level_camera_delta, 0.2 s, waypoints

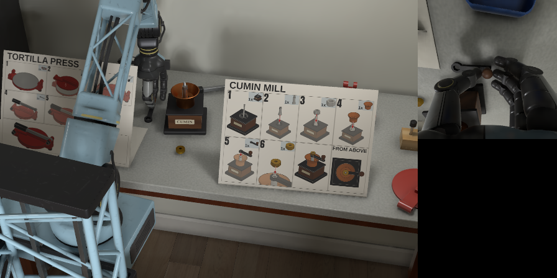R -191 1200 1675, 0 100 0, 14 0 99, 22, tips 0 -24 175, 30 21 178, 0 22 178, -30 21 178. Camera 1237, 0 63 77, 100 0 0

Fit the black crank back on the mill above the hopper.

R500500500500500500484t500501500i500500501m500499500r500499500
